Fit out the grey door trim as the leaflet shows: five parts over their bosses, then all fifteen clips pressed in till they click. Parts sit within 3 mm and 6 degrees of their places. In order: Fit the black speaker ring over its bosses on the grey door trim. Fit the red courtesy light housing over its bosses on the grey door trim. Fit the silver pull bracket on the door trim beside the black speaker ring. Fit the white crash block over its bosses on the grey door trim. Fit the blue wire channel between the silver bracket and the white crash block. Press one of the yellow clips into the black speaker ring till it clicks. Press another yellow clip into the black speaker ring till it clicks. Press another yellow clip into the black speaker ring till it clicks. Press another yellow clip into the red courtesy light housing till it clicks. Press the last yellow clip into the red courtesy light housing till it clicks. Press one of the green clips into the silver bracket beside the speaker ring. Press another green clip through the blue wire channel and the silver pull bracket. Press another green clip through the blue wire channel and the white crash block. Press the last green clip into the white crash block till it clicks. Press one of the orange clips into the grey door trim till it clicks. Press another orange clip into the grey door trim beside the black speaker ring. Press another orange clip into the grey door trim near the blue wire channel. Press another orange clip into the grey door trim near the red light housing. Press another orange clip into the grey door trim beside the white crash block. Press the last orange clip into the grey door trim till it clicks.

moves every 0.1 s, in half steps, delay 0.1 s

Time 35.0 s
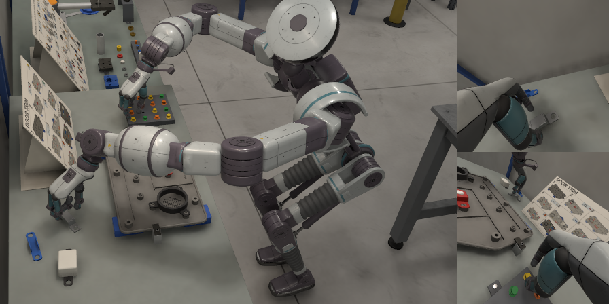C540 R441825681499600500429499429014t521534653i523581654m508555593e499785806 L412829548501600499568500573029t522476653i522407655m509445593e538750535

R507500465500494500500 L536500458500494500500 B504503483
R506500461500492500500e475500473 L543500454500492500500 B505504480
R508500457500492500500e473500470 L548500450500492500500 B505504479
R508500457500492500500e474498472 L548502447500492497500 B505504479
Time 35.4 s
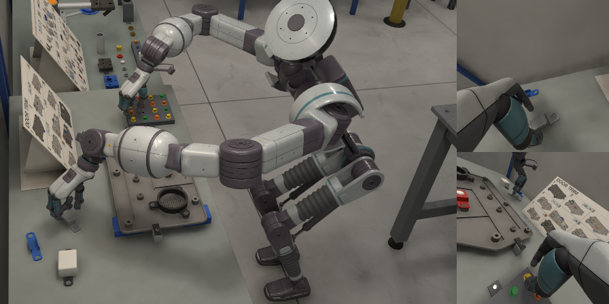C540 R441825681499600500430499429014t521534653i523581654m508555593e499786806 L412829548500600499568500573029t522476653i522407655m509445593e537750531

R510500456500492500500e474504472 L545500447500492497500 B505504479
R507500462500492500500 L541500455500492500500 B505504480
R505500466500492500500 L536500461500492500500 B504504483
R504500475500494500500 L529500469 B504503487
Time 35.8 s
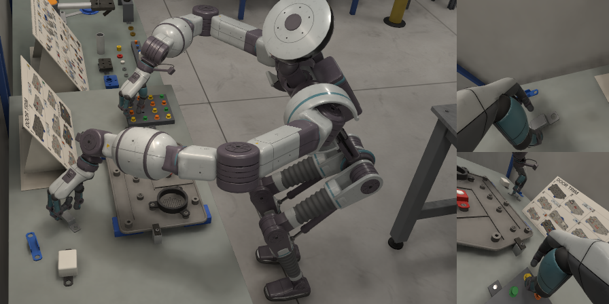C540 R441825681499600500429500429014t521534653i523581654m508555593e500787805 L411829548501600499568500573029t522476653i522407655m509445593e535749526

R504500482 L521498477500496500500 B503502491
R503500490 L511500487 B501501495
R500500497 L503500498
hold
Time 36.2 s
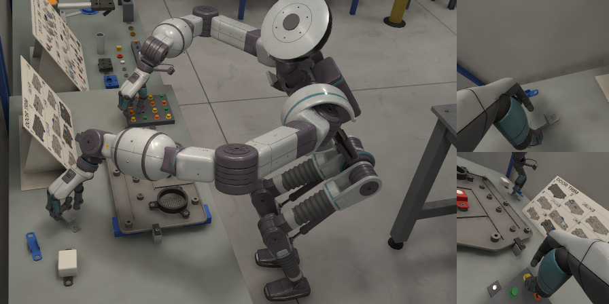C540 R441825680499600501429500429014t521534653i523581654m508555593e500787805 L411829548501600499568500573029t522476653i522407655m509445593e534749525

hold
hold
L499518498i500502499
L498534497t499496501i500505500
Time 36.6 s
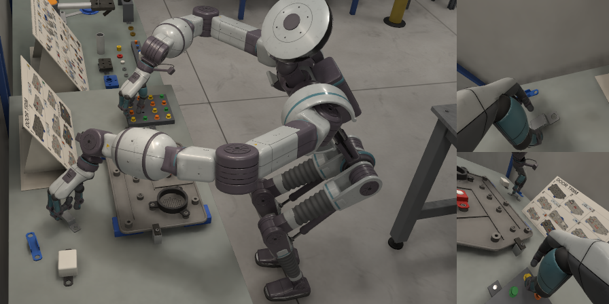C540 R441825680499600500429500429014t521534653i523581654m508555593e500787805 L411829548501600499568500573029t522476653i522408655m509445593e534749525

L499536496i500505500
L499526498t500495500i500504500
L500514500500502500500t500494500i500505500
Lt500494499i500505500
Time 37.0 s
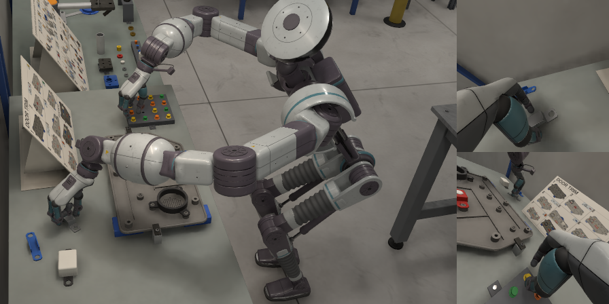C540 R441825680499600501429500429014t521534653i523581654m508555593e500787805 L411836548501600499568500573022t521472654i522413655m509445593e533751525

Lt500495500i501505500
Lt500495500i501505500
Li501505500
Lt500496500i500505500
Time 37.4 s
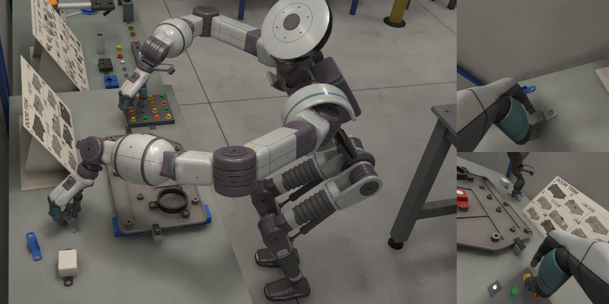C540 R441825681499600500429500429014t521534653i523581654m508555593e500787805 L411836548501600499569500573012t521465653i523419655m509445593e533752525

Lt500499500i500501500
Lt500495499i500504499m500500499
Lt501491497i502509497m500501496
Lt501488497i502511497
L500496500t501489497m500500496
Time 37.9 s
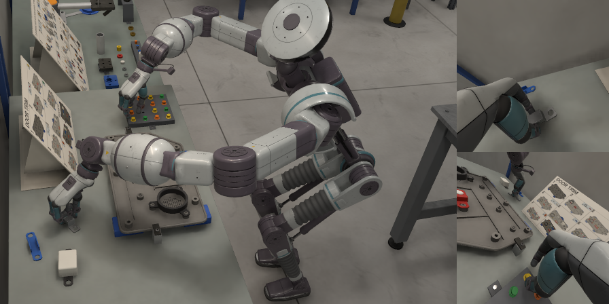C540 R441825681499600500429500429014t521534653i523581654m508555593e500787805 L411836548501600499569500573010t521463653i523421655m509446591e533752525

L500490500t501488497i501511497m500500496
L500474500m500500496
L501458502m500500496
L501436502500502500500
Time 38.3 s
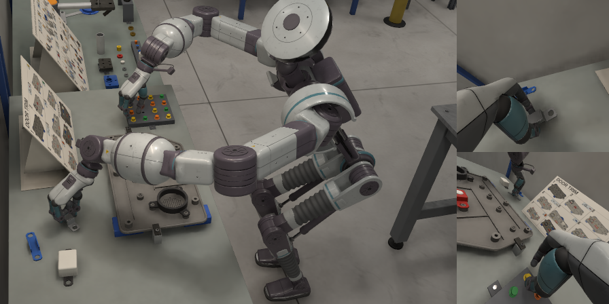C540 R441825680499600501429500429014t521534653i523581654m508555593e500787805 L411832548501600499569500573009t521463653i523422655m509446585e534750525

L502420503500504500500m500500496e515474497
L513408508502510499500
L526408515502518499500m500499497
L549428533500522500500
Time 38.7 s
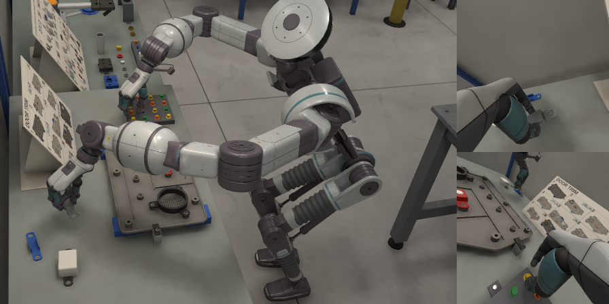C540 R441825681499600500429500429014t521534653i523581654m508555593e500787805 L412819549501600500571500570009t521463653i523422655m509446581e537745524

L572458551500522500500
L587484560499522498500e555500467
L588494562500522497500
L588502562502522499500
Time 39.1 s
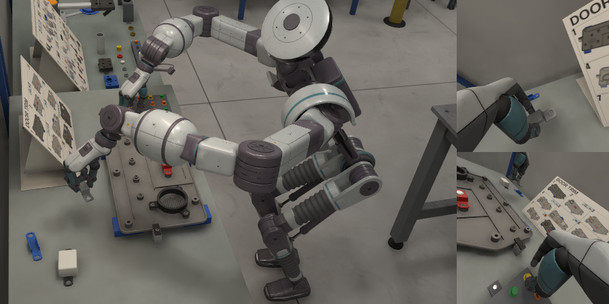C540 R441825681499600500429500429014t521534653i523581654m508555593e500787805 L425808558500600499581501558009t521463653i523422655m509445580e548741519

L588502562502522499500
L589502564502522499500
L586502563502522496500e543510478
L584508560502520496500
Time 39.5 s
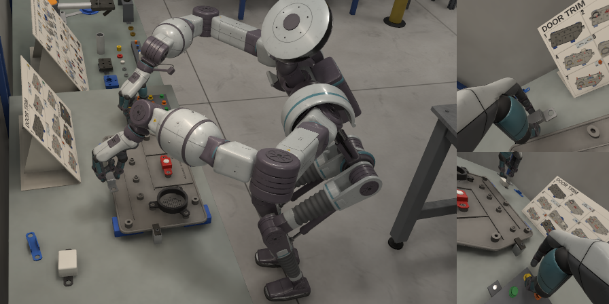C540 R441825680499600500429500429014t521534653i523581654m508555593e500787805 L443808571500600498589501545009t521463653i523422655m509445580e559742513

L577516555502520496500
L558530542502516499500
L537544527502514499500
L517548513
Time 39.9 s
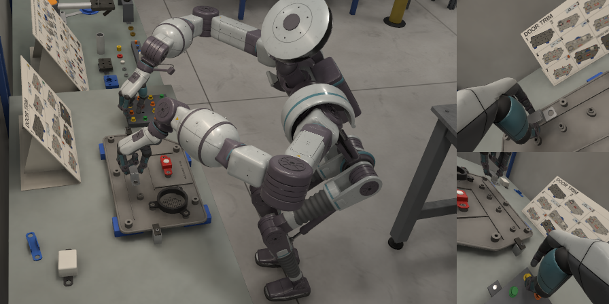C540 R441825681499600500429500429014t521534653i523581654m508555593e500787805 L459810582500600499595500532009t521463653i523422655m509445580e566744509

L505540504
L498524501
L500512500
hold
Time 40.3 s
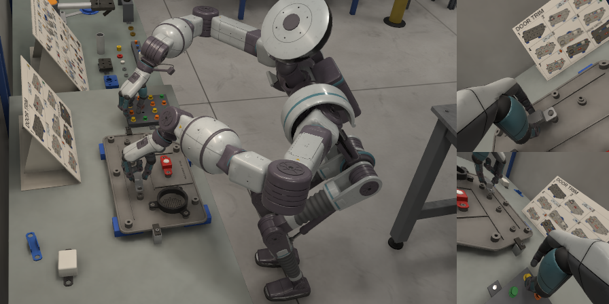C540 R441825680499600501429500429014t521534653i523581654m508555593e500787805 L461819583501600499596499529009t521463653i523422655m509445580e566747509

hold
hold
L502504499
L505506496500498500500e504512495
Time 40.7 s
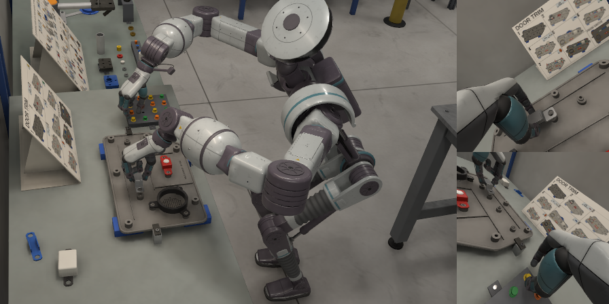C540 R441825680499600500429500429014t521534653i523581654m508555593e500787805 L461819583501600500596499529009t521463653i523422655m509445580e566747509

L505508496
L500510497
L500512500
L500512500
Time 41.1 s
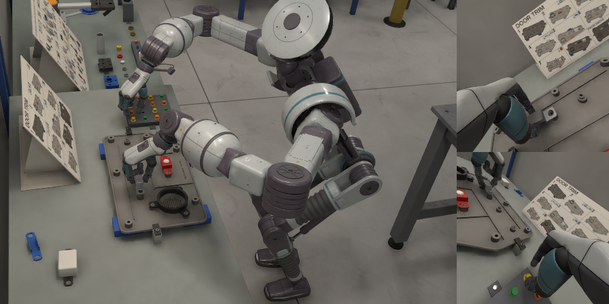C540 R441825680499600501429500429014t521534653i523581654m508555593e501787805 L461821583501600500595499530009t521463653i523422655m509445580e566749508

L500514500
L500514500
hold
L501506502
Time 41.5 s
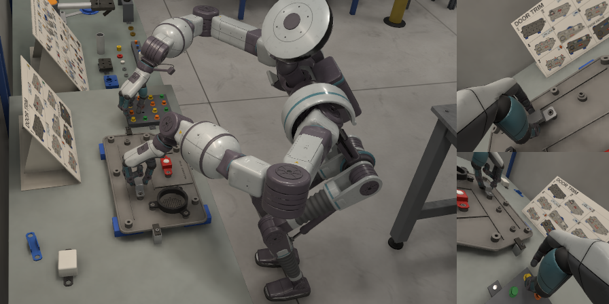C540 R441825680499600501429500429014t521534653i523581654m508555593e501787805 L461823582501600500595499530009t521463653i523422655m509445580e566749508

hold
hold
hold
Lt501494499i501506499
Lt500501500i500501500
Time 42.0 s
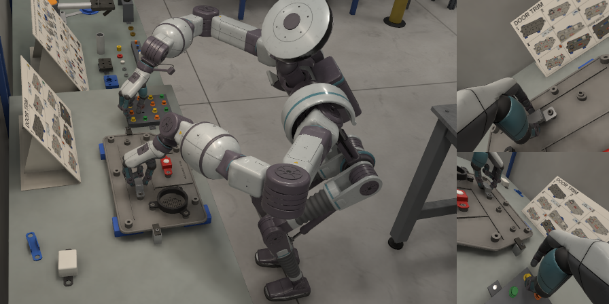C540 R441825680499600501429500429014t521534653i523581654m508555593e501787805 L461824583501600499595499530009t521463653i523421655m509445580e566749508

L500498500i500499500
Lt500501500
Lt500501500i500499500
L500500500
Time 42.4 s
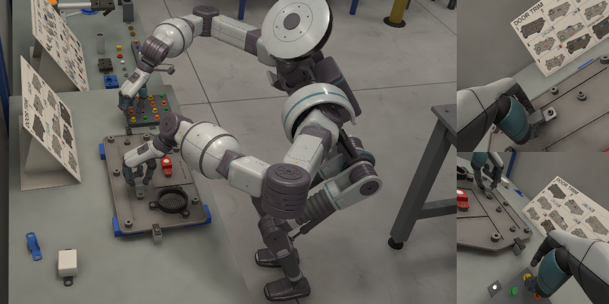C540 R441825681499600500429500429014t521534653i523581654m508555593e501787805 L461823583501600500595499530012t521465653i523419655m509445580e566749508

Lt500505500i499495500m500500501
Lt500508500i499492500m500501506
Lt501511500i499490500m500500507
Lt501511500i499489500m500500508
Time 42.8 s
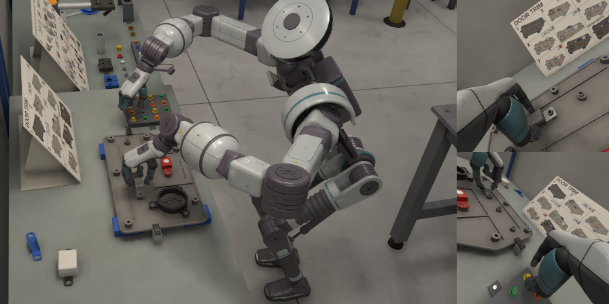C540 R441825681499600500429500429014t521534653i523581654m508555593e501787805 L461823583501600500595499530021t521471653i522413655m509446583e566749508

Lt500511500i499489500m499500507
Lt500511500i500489499
Lt500510500i500491499m500500503
Li500494500
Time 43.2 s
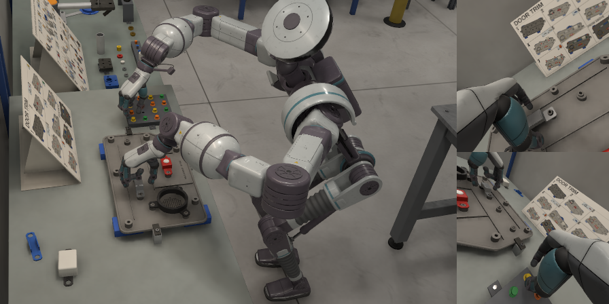C540 R441825681499600500429500429014t521534653i523581654m508555593e501787805 L461823583501600500595499530042t521484653i522399655m508446592e566749508

Lm500500501
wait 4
L500498500
L500496500
L500492500
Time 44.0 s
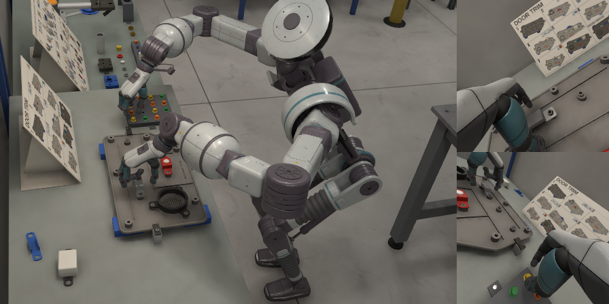C540 R441825681499600500429500429014t521534653i523581654m508555593e501787805 L461823583501600500595499530049t522489653i521395655m508446593e566749508

L500486500
L500476500
L500462500
L499444498
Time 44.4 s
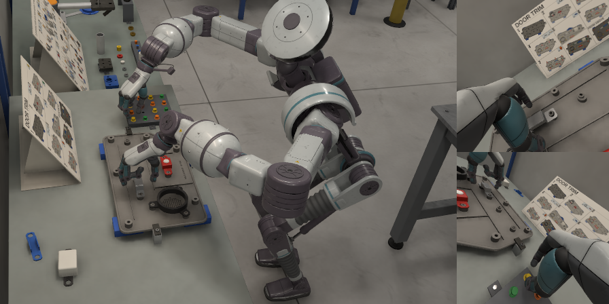C540 R441825680499600500429500429014t521534653i523581654m508555593e501787805 L462821583501600500595499530049t522489653i521395655m508446593e567748508

L490440480
L475446449e522498493
L461464420500502500500e527510490
L453482406e526514488
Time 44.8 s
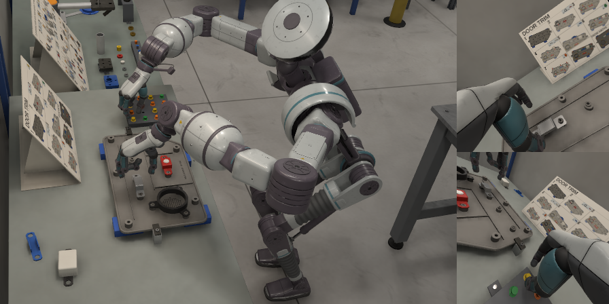C540 R441825681499600500429500429014t521534653i523581654m508555593e500787805 L458808576501600499595499530049t522489653i521395655m508446593e571746507

L451494400500502500500e518514491
L451500400500502500500e514514492
L451500400e506514495
L449500401498502501500e502514496
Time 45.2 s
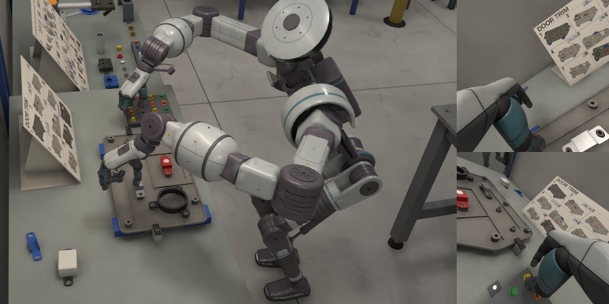C540 R441825680499600500429500429014t521534653i523581654m508555593e500787805 L449807558502600500596499528049t522489653i521395655m508446593e574748506

L451500400498502501500
L451500400
L451500400500502503500
L449500401500504503500
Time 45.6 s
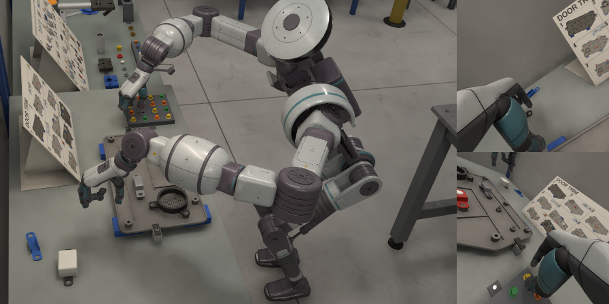C540 R441825680499600501429500429014t521534653i523581654m508555593e500787805 L439807537502600500596498527049t522489653i521395655m508446593e573750506

L449502401
L449506401498502501500
L454522407498502501500e466516508
L458542419
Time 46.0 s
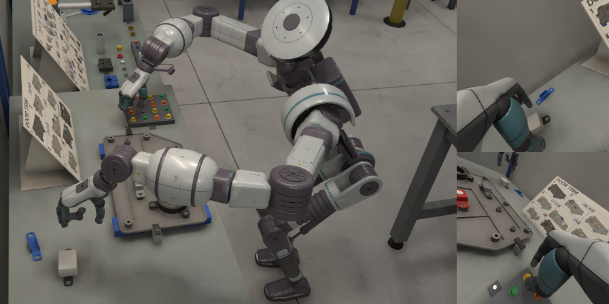C540 R441825681499600501429500429014t521534653i523581654m508555593e500787805 L429808517502600500597498525049t522489653i521395655m508446593e567750508

L471562440
L482568466498502501500
L493564490
L497550500
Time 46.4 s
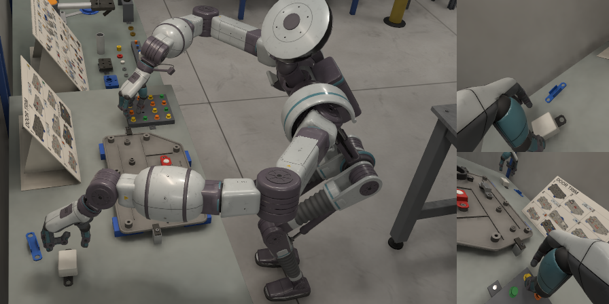C540 R441825680499600501429500429014t521534653i523581654m508555593e500787805 L423818504502600500597498523049t521489653i521395655m508446593e561755509

L498532501
L500520500
hold
hold
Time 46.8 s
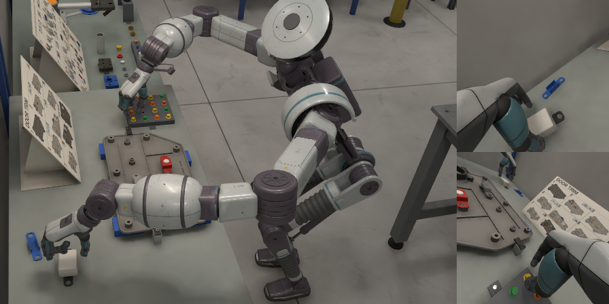C540 R441825681499600501429500429014t521534653i523581654m508555593e500787805 L422826504501600499597499523049t521489653i521395655m508446593e560757509

hold
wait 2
L500518500t500495500i500502500
L498534501501498502500t500494500i500504500
L498542501i500504500
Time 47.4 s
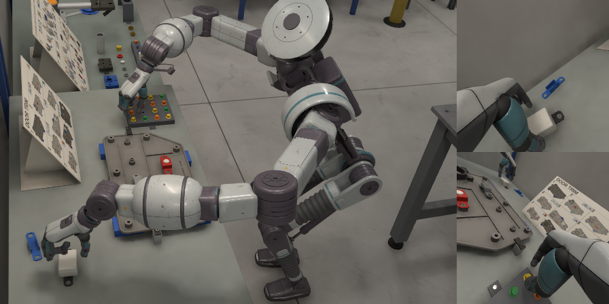C540 R441825681499600500429500429014t521534653i523581654m508555593e500787805 L422827504501600499597499523048t521488653i521395655m508446593e560757509

L498532501t500496500i500504500
L500522500t500496500i500504500
L500514500i500505500
Lt500497500i500505500
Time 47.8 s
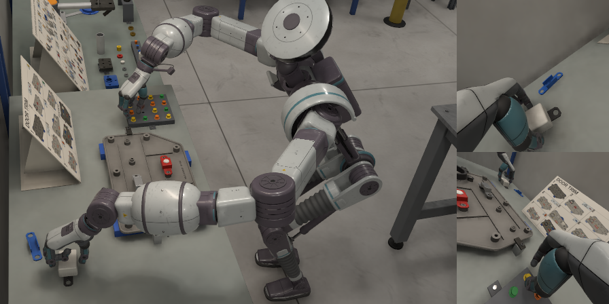C540 R441825680499600501429500429014t521534653i523581654m508555593e500787805 L422834504501600500597499524039t521482653i521400655m508446593e560759509

Lt500497500i500505500
Lt500496500i500506500
Lt500496500i500506500
Lt500496500i501506500
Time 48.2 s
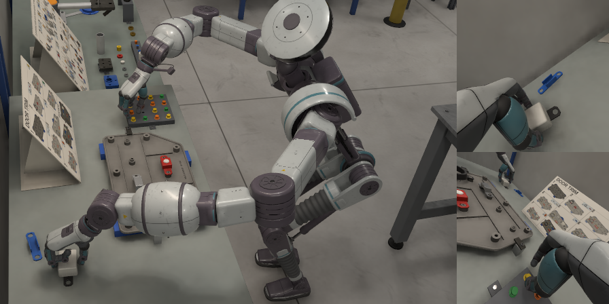C540 R441825681499600500429500429014t521534653i523581654m508555593e500787805 L422835504501600500597499524031t521478653i522407655m508446593e560759509

Lt500498500i500504500
Lt501494499i501507499m500500497
L500498500t501489498i501511498m500501496
L500490500t501488498i501512497m500500496
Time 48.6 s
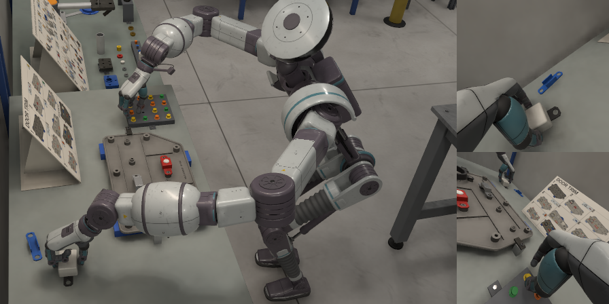C540 R441825681499600500429500429014t521534653i523581654m508555593e500787805 L422835504501600500597500524030t521478653i522409655m508446592e560759509

L500474500t501487498i502513497m500500496e506500498
L500454500i502513498m500500496
L501432502m500500496
L502414506m500500496
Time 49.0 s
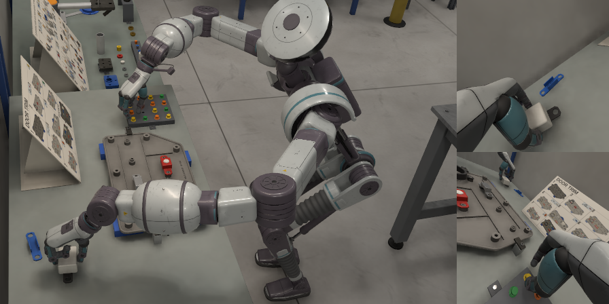C540 R441825681499600501429500429014t521534653i523581654m508555593e500787805 L422830504501600500597500524029t521477653i522410654m508446586e561759509

L505404521
L508408541499498498500m500500496
L513434572
L518466596e512486499
